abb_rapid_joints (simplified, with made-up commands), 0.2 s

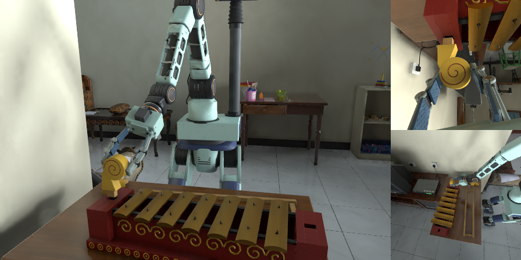R joints 2 27 -9 125 6 -27 -15, 631 -133 929, 79 -23 -57, 11 97 -23, 62. Torso joints 301. Base. Camera 1343 208 1202, -96 -18 -23, -18 98 -1
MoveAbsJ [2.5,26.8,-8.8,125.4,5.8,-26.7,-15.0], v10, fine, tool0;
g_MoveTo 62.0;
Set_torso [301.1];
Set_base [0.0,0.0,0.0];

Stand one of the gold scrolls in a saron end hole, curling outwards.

MoveAbsJ [2.6,29.0,-8.9,125.0,4.8,-28.4,-13.7], v80, fine, tool0;
g_MoveTo 47.4;
Set_base [-0.1,0.0,0.0];
